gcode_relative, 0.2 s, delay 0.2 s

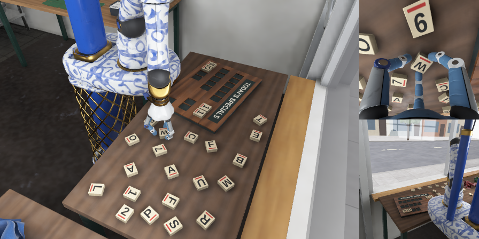R 287 -207 18, 0 0 -100, 83 56 0, 44, tips 0 -27 146, 27 15 147, -28 15 147. Base. Camera 658 -837 777, -31 65 -69, 90 43 0

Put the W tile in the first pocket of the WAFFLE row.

G91 G1 X1.9 Y4.0 Z13.7 A0.0 B0.0 C0.2 S25.2
